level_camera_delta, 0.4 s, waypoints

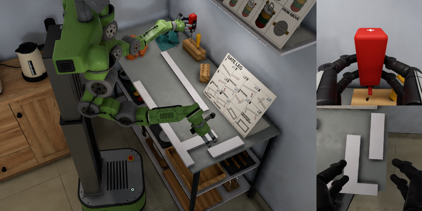R 227 1303 1007, 32 93 19, 52 0 -85, 90, tips 18 -53 147, 18 53 146, -18 53 147, -18 -53 146. L 222 1234 1914, 84 23 49, 50 1 -87, 34, tips 19 26 145, 18 -24 143, -18 -23 143, -18 27 145. Base. Camera 1463, -1 73 68, 100 1 0

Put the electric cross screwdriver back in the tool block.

R500500500500500500501t500500500i500500500m500500500r500500500 L498511506500500500485t499454472i497558455m497557452r497439454
